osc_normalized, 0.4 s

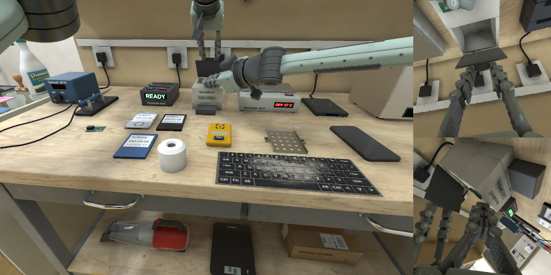R 751 67 94, 72 61 -32, -68 56 -47, 0. L 840 70 165, 64 0 -77, 0 100 0, 31. Camera 156 9 245, 86 9 -51, 10 -99 0

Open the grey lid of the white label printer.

[0.000, 0.000, 0.000, 0.000, 0.000, 0.000, 1.00, -0.014, 0.004, 0.010, 0.000, 0.000, 0.000, 0.28]
